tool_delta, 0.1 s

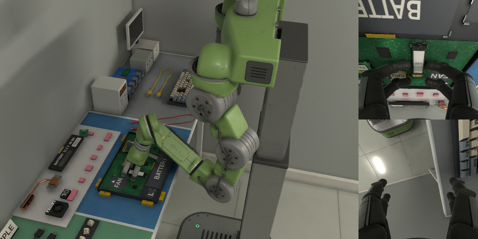R 245 1029 1727, 0 100 0, -87 0 49, 126, tips 18 -74 147, 18 74 147, -18 74 147, -18 -74 147. L -161 1086 1067, -32 95 8, -24 0 -97, 28, tips 18 22 131, 18 -22 131, -18 -22 131, -18 22 131. Base. Camera 1109, 1 62 79, 100 -2 0

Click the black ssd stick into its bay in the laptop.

R500500500r500500500 L499500498500500500499t500501500i500499500m500500500r500500500 B500500500
